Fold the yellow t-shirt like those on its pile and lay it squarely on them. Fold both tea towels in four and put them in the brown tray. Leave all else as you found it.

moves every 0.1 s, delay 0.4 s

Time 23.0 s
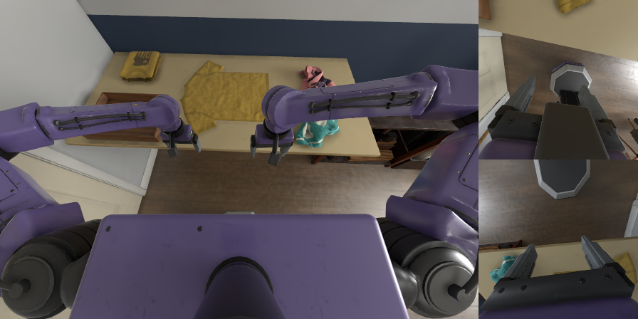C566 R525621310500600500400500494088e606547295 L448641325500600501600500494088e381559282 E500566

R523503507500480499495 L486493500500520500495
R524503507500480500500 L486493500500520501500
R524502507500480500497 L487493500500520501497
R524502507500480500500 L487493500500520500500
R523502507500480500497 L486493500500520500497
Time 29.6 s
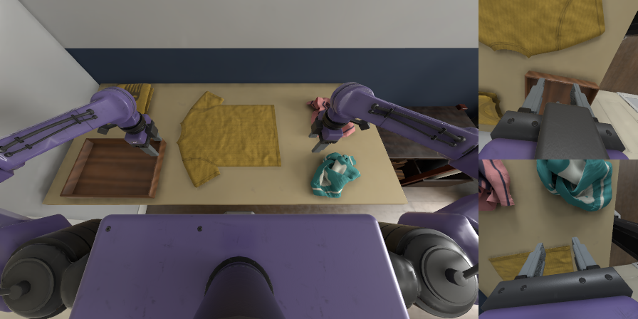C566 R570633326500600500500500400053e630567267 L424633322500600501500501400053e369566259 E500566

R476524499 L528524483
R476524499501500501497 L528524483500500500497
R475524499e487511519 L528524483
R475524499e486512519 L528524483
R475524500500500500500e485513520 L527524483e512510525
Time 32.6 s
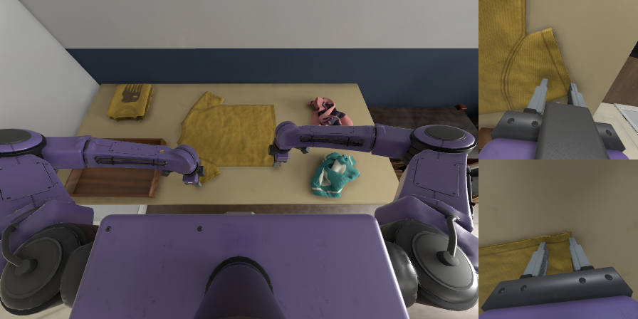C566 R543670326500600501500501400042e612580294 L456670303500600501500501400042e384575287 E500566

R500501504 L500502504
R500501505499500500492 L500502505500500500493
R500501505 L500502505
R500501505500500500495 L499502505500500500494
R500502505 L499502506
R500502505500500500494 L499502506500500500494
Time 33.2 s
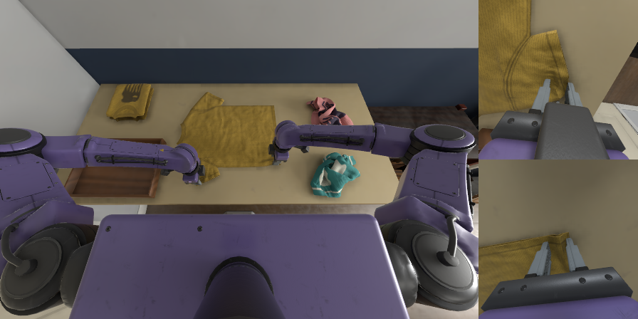C566 R542670327500600500500500400024e611580294 L456669303500600500500500400025e384575287 E500566

R500501505 L500502506
R500501505500501500494 L500502505500500500493
R500502506500501500494 L500502506500500501493
R500502506 L499502505
L499502504
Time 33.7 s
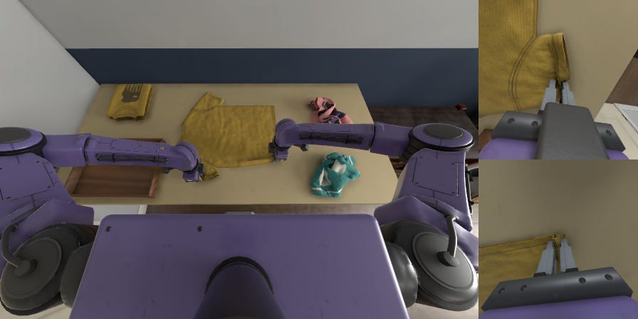C566 R542670328500600500500500400013e611580295 L456669305500600500500500400013e384575288 E500566

L499502503500500500500
hold
hold
hold
R501497501e502502498 L500491502
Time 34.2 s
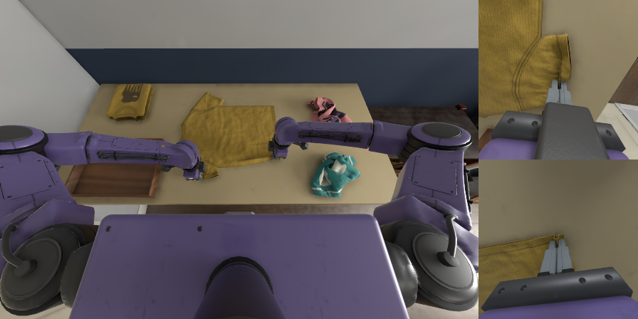C566 R542670330500600500500500400005e610580295 L456669307500600500500500400005e385574289 E500566

R501492502499500500500 L500479504
R500488503498500500500 L500469508499500500500
R500487503497500500495 L500467510498500500500
R500487503496500500500 L500468514497500500500
R500488504495500500500 L500470518496500500500e501486501
R500489506494500500500 L500472523495500500500e503490503
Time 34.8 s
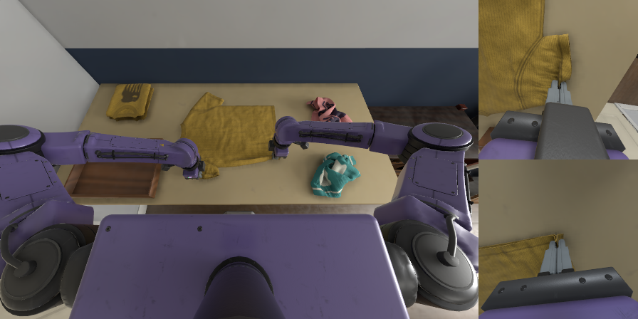C566 R543668330500600500500500400005e611579294 L456665307500600500500500400005e384571287 E500566

R500490507493500500500 L500474526494500500500
R501490508492500500500 L500476529494500500500
R501490508492500500500 L501478531494500500500
R501492508491500500500 L501481534494500500500
R500493508491500500500 L501484535493500500500
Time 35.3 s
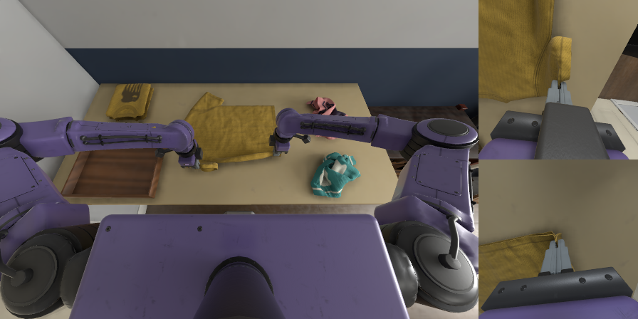C566 R542663331500600494500494400003e610578296 L456653314500600496500496400005e384566287 E500566

R500494509490500500500 L500488537493500500500
R500494510490500500500 L500491538492500500500e522500519
R500496510489500500500 L500495538492500500500e523503519
R500497510490500500500 L500498538492500500500e526506520
R500499509490500500500 L500502538493500500500e528508520
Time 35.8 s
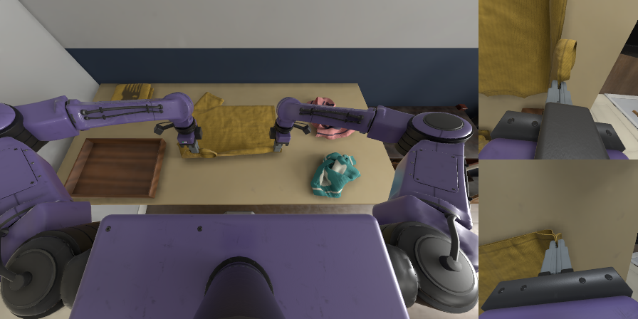C566 R543660335500598482500482402003e606576299 L456644327500599486500486401005e389562292 E500566

R501500509490500500500 L500505537494500500500e531511521
R501501509491500500500 L500509535494500500500e532512519
R500503508491500500500 L500512533494500500500
R500505507492500500500 L500516531494500500500
R500506507492500500500 L500519529495500501500
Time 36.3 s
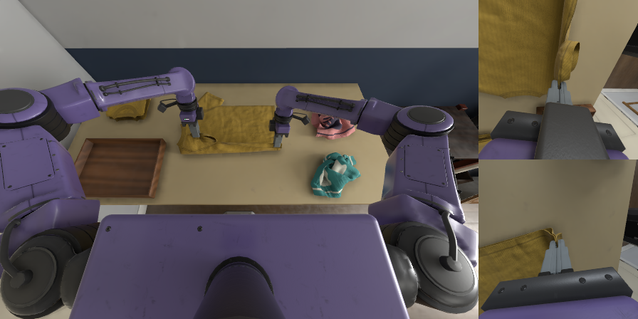C566 R543658339500594467500467406003e600576303 L456642343500597474500474403005e400563301 E500566

R501506506493500500500 L500522526496500501500
R500507505494500500500 L500524523497500501500
R500508504495500500500 L499526518497499500500
R500509503 L499528515498500500500
R500510503498500500500 L499530510
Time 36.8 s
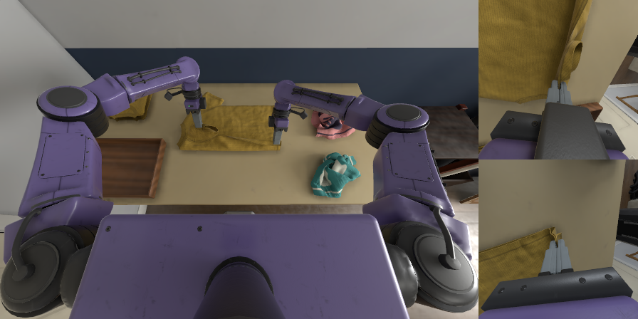C566 R543659343500589454500454411003e590579307 L456648359500593464500464407004e419571310 E500566

R500510501 L500530507500500500500
R501508500499500500500 L500522503500500501500
hold
R500501500
hold
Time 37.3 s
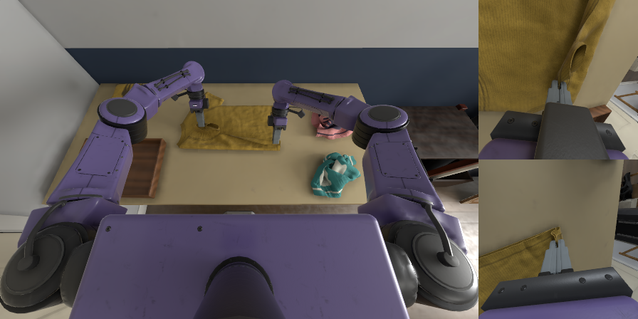C566 R543663345500586449500449414003e585583309 L456659366500591459499459409004e435583311 E500566

hold
hold
hold
hold
hold
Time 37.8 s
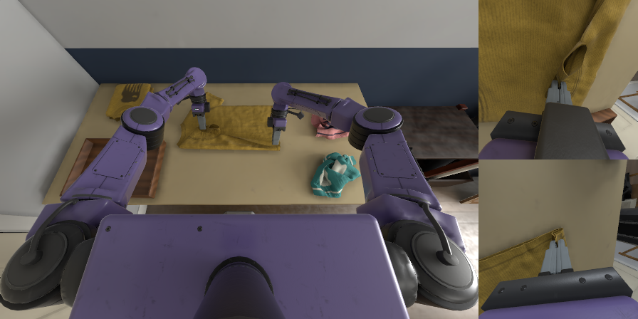C566 R543665345500586448500448414003e584583309 L456664366500591459500459409004e439586311 E500566

R500500499 L500501498
R500501498500500500510 L500502497500500500508
R500501499501500500500 L499501497501500500500
R500500500502500500512 L499500499502500500517
R500498501503500500500 L499499500503500500500
R500497502505500500500 L500499502504500499500
R501499507508500500500e509499497 L500499508507500500500
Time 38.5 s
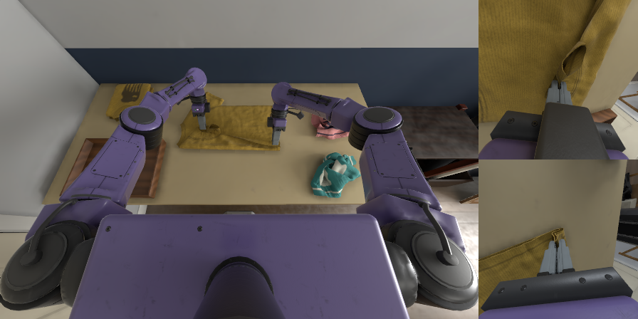C566 R543665344500586448500448414013e585583309 L456664366500591459500459409012e437586311 E500566

R500500513511500500500e510499496 L500499515510500500500e489495499
R500501517513500500500 L501500519512500500500
R500501520515500500503 L500500521513500500503
R500501520515500500500 L500500522514500500500
R500501520515500500500 L500500522514500500500
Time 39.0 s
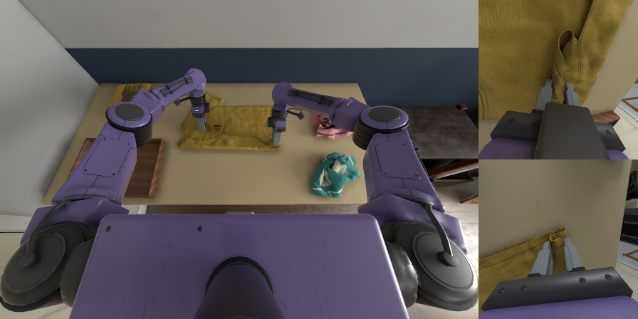C566 R543664345500588453500453412026e587582308 L456664366500593464500464407026e432583311 E500566

R500501519515500500500 L500499522514500500500
R500499519514500500505 L500498521514500500505
R500491521513500500500 L500491519513500499500
R500481523511500500504e505492499 L500483517511500499504
R500473524509500500500 L499476515509500500500
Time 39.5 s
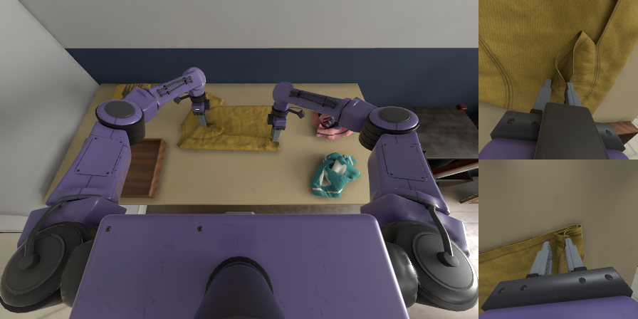C566 R543665354500597474500474403029e591581307 L456664376500599484500484401029e428580311 E500566

R500471523508500500504 L500474514508500500504
R500470524508500500500 L500473514508500500500
R500473522508500500500 L500475514508500500500
R500480516 L500482510
R500490508503500500500
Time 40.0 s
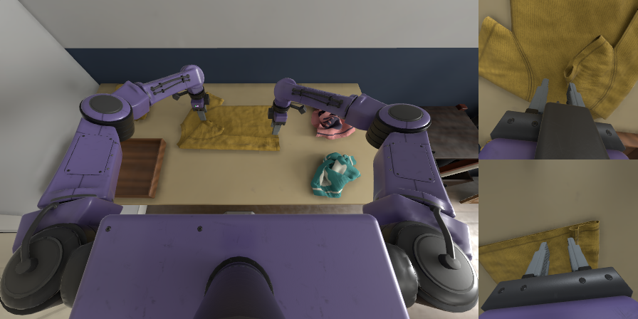C566 R543660363500600490500490400038e593578306 L456659383500600500500500400038e424576311 E500566

hold
hold
hold
B501500500
B508500500
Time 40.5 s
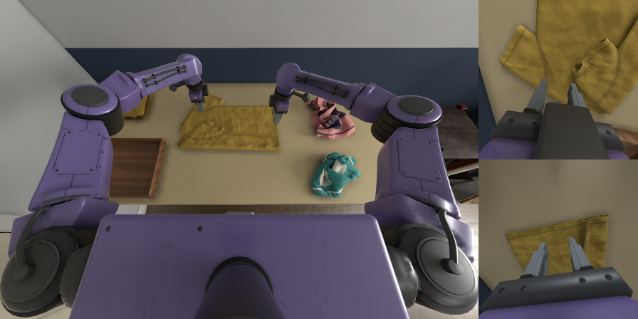C566 R543650371500600500500500400042e593573307 L456650388500600510500510400042e422570311 E500566

B522500500
B538500499
B550500496
B557499496
L501502502500500500500 B557499496
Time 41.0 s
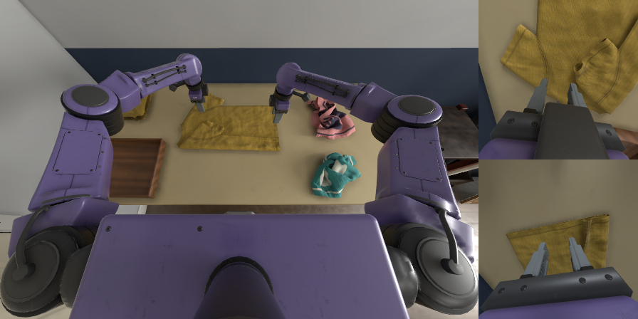C566 R543649371500600500500500400042e593573308 L456650389500600510500510400042e422570312 E500566

B551499498
B538500500
B523500500
hold
hold
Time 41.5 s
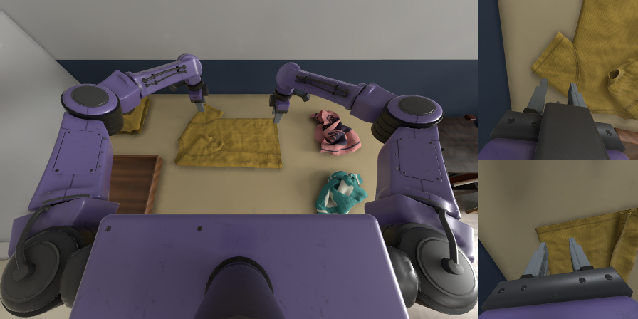C566 R543650370500600500500500400042e593573308 L456650388500600509500509400042e421570312 E500566

hold
hold
hold
hold
hold
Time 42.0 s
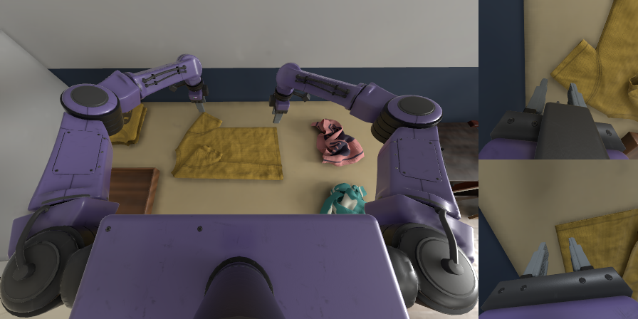C566 R543650371500600500500500400042e593573307 L456650388500599510500510401042e421570311 E500566

hold
hold
hold
hold
R500508496 L500507500498500500500
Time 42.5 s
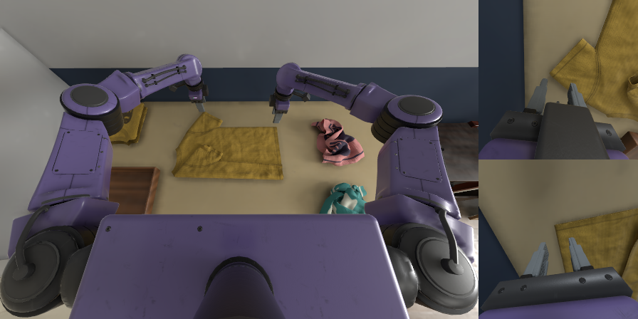C566 R543650371500600500500500400042e593573307 L456650388500599510500510401042e422570310 E500566

R500515490 L500514499496500500500
R500521486 L501521498495500500500
R500522486 L501522499495500500500
R501522487 L501522498495500500500
R501521487 L501520498495500500500
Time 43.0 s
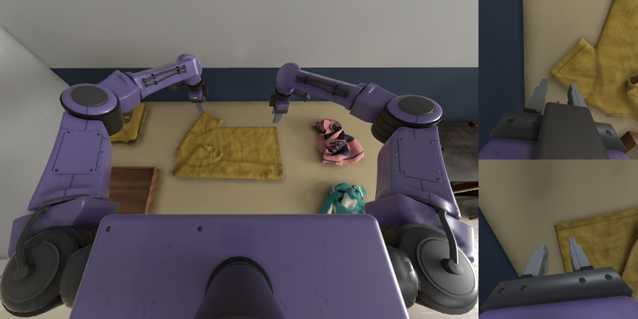C566 R543651370500600500500500400042e594574307 L456651388500600509500509400042e423571311 E500566

R500514490 L501514498
hold
L500502500
R500500500
R500500500
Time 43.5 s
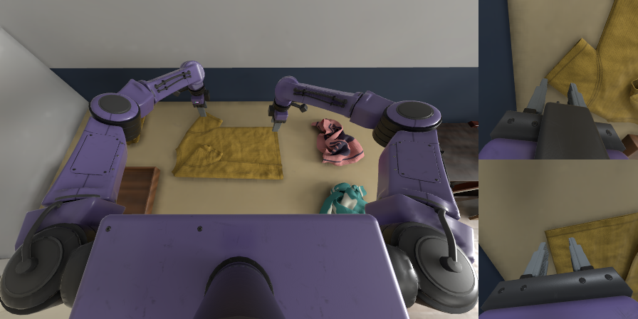C566 R543659365500600500500500400042e595576305 L456659388500600502500502400042e429578312 E500566

R500501500 L499500500500500500497
R500507502e498507500 L499506501
R500513504500500500496 L498512502
R501518506 L498518503
R501518507 L498519503
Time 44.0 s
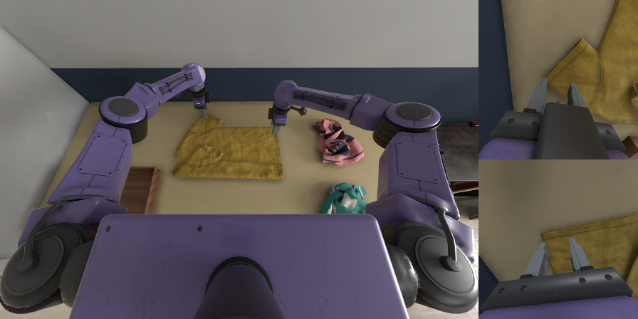C566 R543661364500600500500500400042e596576305 L456661387500600500500500400042e431579312 E500566

R501515505 L498515502
R500510502 L499510501
R500506500 L500506500
R500505499 L500504500
R500504498 L500503499500500500497
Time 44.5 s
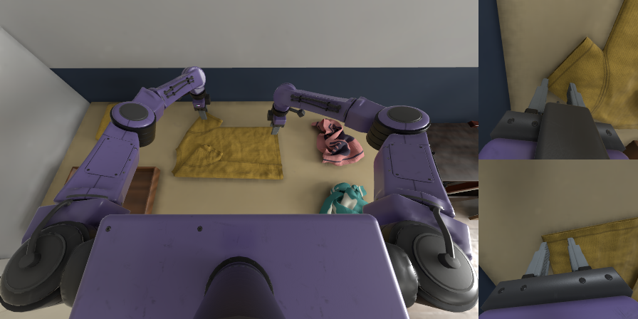C566 R543666365500600500500500400038e593580306 L456666388500600500500500400039e436584311 E500566

R500503497500500500494 L500503497500500500492
R500502496 L500503496
R500502495500500500490 L499503495499500500494
R500503495 L499503495
R500503495500500500493 L500503495499500500494
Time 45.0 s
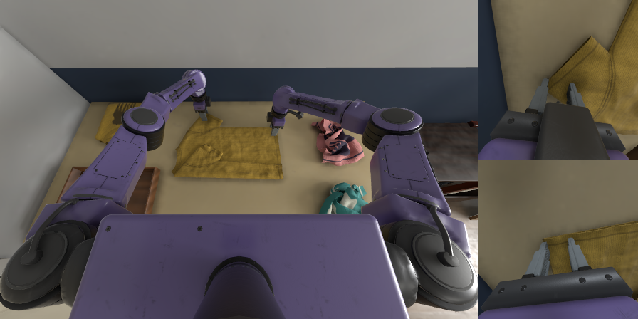C566 R543669366500600500500500400038e592581307 L455669389500600500500500400031e438587311 E500566

R500502495 L500503494
R500503496499500500494 L499503495500500500493
R500502495 L499503494
R501503495 L499503494
hold
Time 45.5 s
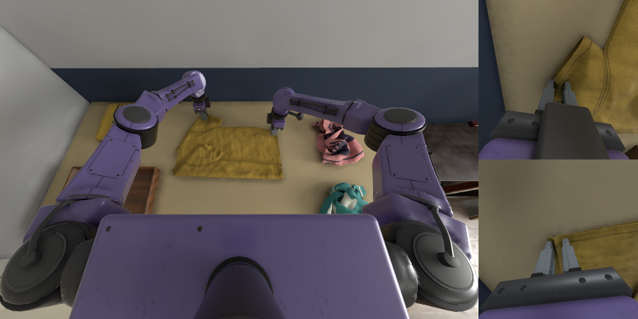C566 R543669364500600500500500400019e594581306 L455669387500600500500500400019e434584312 E500566

hold
hold
R500502499500500499494 L500503499499500500494
R500502499500500499494 L500503499499500501494
hold
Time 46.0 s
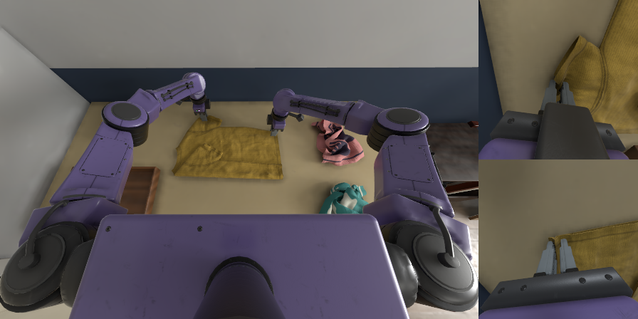C566 R543669363500600500500500400013e594580306 L455669385500600501500501400012e430582312 E500566

hold
L500503500500500500500
hold
hold
hold
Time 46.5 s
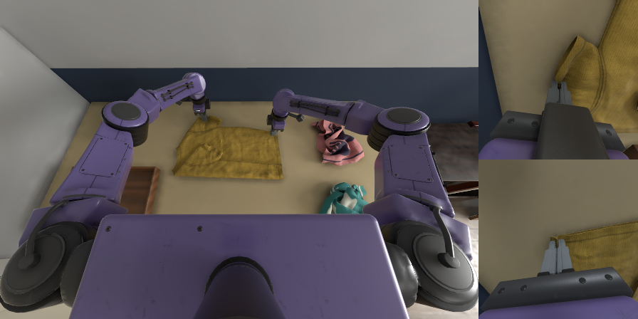C566 R543669362500600500500500400005e594580306 L455669385500600500500500400005e431582312 E500566

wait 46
R500497499e503501498 L500491498
R500492499501500500500 L500479497501500500500e481483500
R500487498502500500500 L500469494502500500500e472473498
R500485496504500500500 L500466489503500500500e467472495
R500484494505500500500 L500467484505500500500e465468493
R501486493506500500500 L500468480506500500500
R501487493507500500500 L500471477507500500500
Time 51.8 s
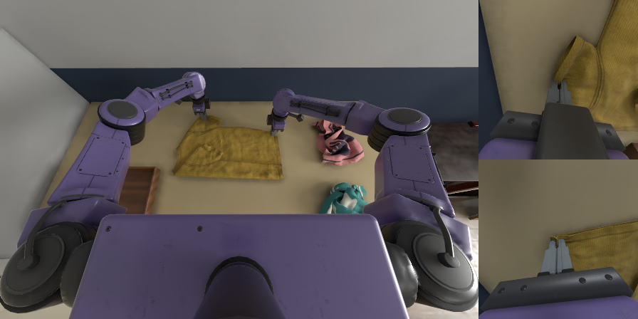C566 R543669362500600500500500400005e595580305 L455667384500600500500500400005e428580311 E500566

R501488492508500500500 L499473474508500500500
R501489490509500500500 L500475470509500500500
R500489489510500500500 L500477467510500499500e466475479
R500491488511500500500 L500480465510500499500e468479478
R500492488512500500500 L500483464511500500500e471483478
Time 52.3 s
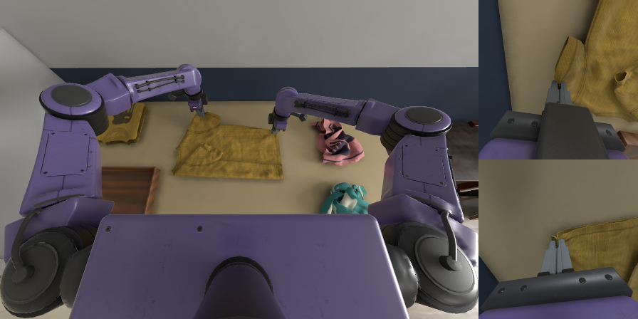C566 R543662359500600509500509400005e602575302 L456651377500600510500510400005e410563307 E500566

R500494487513500500500 L500487463511500500500e472486477
R500495487513500500500 L500490461512500500500
R500496487513500500500 L499494460512500500500
R500497487513500500500 L500497460512500500500
R500499487513500500500 L500501461512500500500
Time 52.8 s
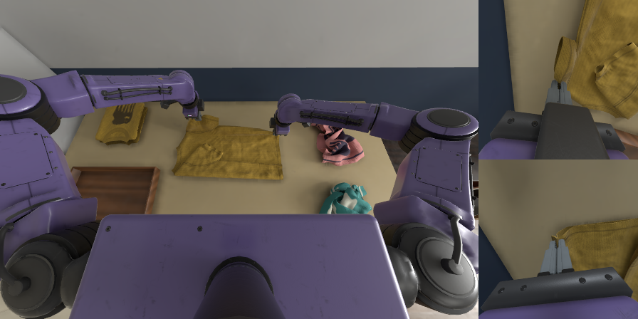C566 R544658355500597523500523403005e607573298 L455643364500597524500524403005e399555299 E500566

R500501487512500500500 L500504463512500500500e484507485
R501503488511500500500 L500508464512500501500e486512489
R500504489511500500500 L500511466511500501500
R500506490511500499500 L500515468510500500500
R500507490510500500500 L500517471510500500500
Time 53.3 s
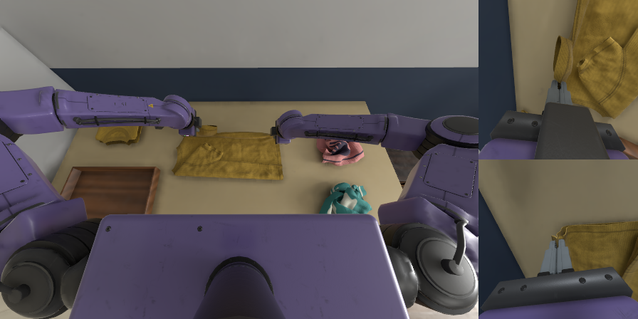C566 R544656349500590543500543410005e614574292 L455640346500590543500543410005e388552289 E500566

R500508491509500500500e504513494 L500521474508500500500
R500509492508500500500 L501523477508500500500
R500511493506499500500 L501526481506500500500
R500511495505499500500 L501527485505500500500
R500512497504500500500 L500529489503500500500
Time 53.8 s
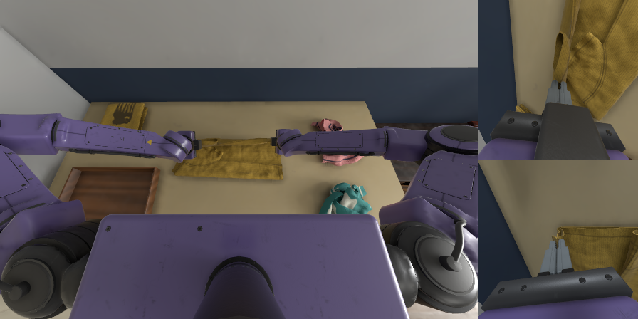C566 R544658345500583556500556417005e615577290 L455645333500583556500556417005e384558286 E500566

R500512498 L500529493502500500500
R500509499 L499521496
hold
hold
hold
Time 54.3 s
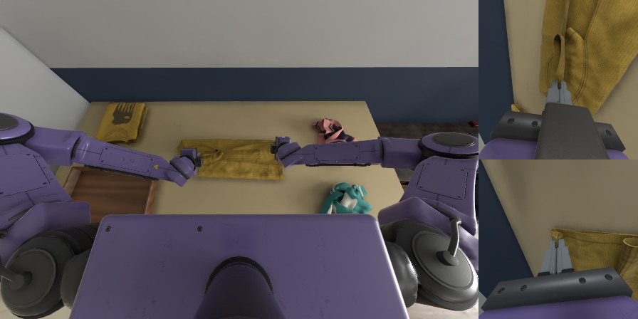C566 R544663342500577564500564423005e616582289 L456657325500577564500564423005e387568290 E500566

hold
hold
L500502500
R500501500500500500507 L500503500500500500507
R501501500497500500500 L500502500498500500500
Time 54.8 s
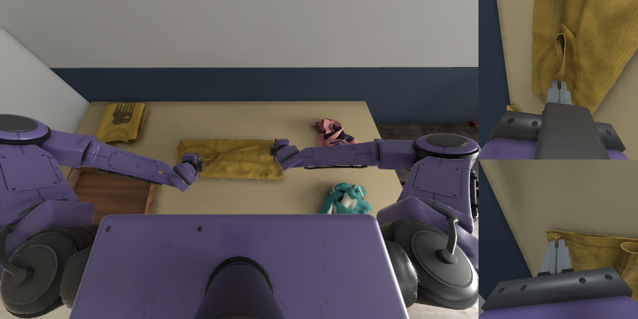C566 R544664342500577564500564423005e615582289 L456661324500577564500564423005e388570291 E500566

R500500499495500500512 L500500499495500500512
R500498499492500500500 L500498499493500500500
R500498497491500500500 L500498497491500500500
R500499493489500500500 L500499493489500500500
R500501487488500500500 L500501487487500500500
R500503483486500500500 L500502483486500500500e498493497
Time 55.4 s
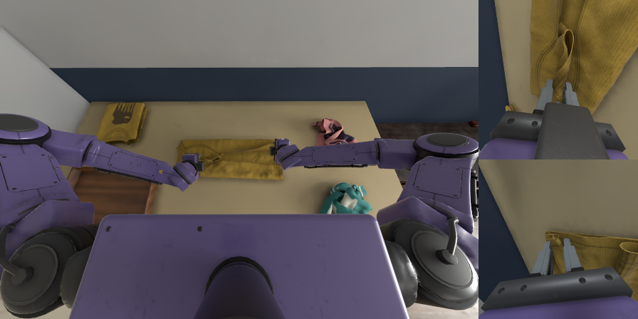C566 R544665342500578562500562422024e615582289 L456661324500578563500563422023e388569291 E500566

R500503481486500500500 L500502481486500500500
R500503481485500500500e501495500 L500502481485500500500
R499503481485500500500e501497500 L500502481485500500500
R500503481485500500500 L500502481485500500500
R500500482485500500508 L501500482486500500508
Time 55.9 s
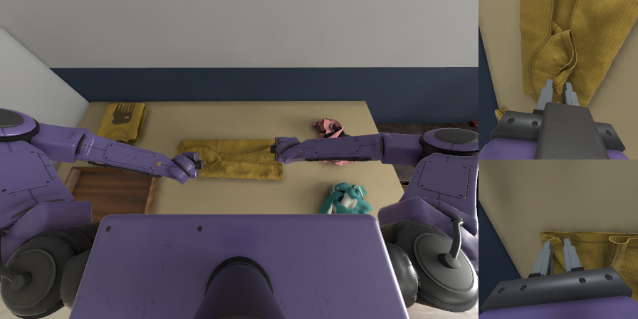C566 R544665338500587549500549413024e615578290 L456661320500587549500549413024e387565291 E500566

R503488487486500500500 L505490485487500500500
R506474492486500500515 L510478489489500500507
R509463496486500500500 L515469492491500500500
R510459497486500500507e507480493 L516466493492500500507e506478501
R510458498486500500500 L516466493492500500500e508479501
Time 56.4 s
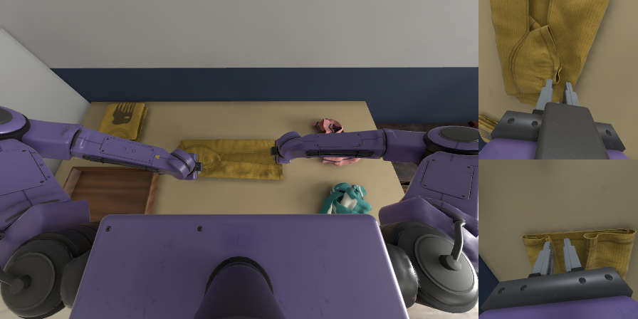C566 R544666330500596529500529404024e615577290 L456662312500596529500529404032e387562290 E500566

R509460498486500500500 L515468493492500500500e506481500
R506471499490500500500 L510477495494500500500
hold
R501496500 L501497499
hold
